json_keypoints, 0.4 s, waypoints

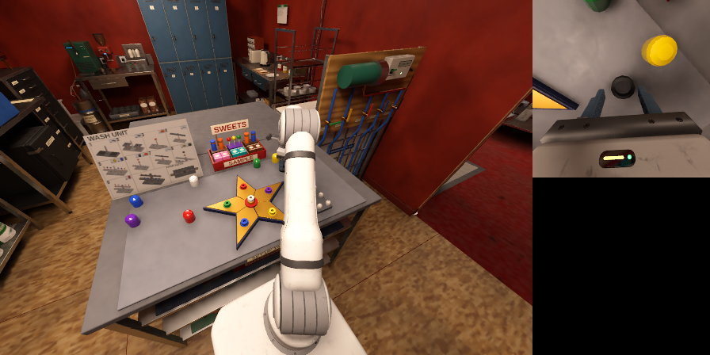R 637 -301 929, 0 0 -100, 68 -74 0, 60. Base. Camera -1 113 1529, 66 -32 -68, -44 -90 0
{"arm": {"points": [636.7, -301.4, 1048.7, 610.1, -271.5, 928.7, 664.0, -330.3, 928.6]}, "base": [0.0, 0.0, 0.000]}

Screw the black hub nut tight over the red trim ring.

{"arm": {"points": [640.1, -305.1, 1044.8, 612.2, -277.6, 924.5, 668.8, -333.8, 925.0]}, "base": [0.2, 0.0, 0.000]}
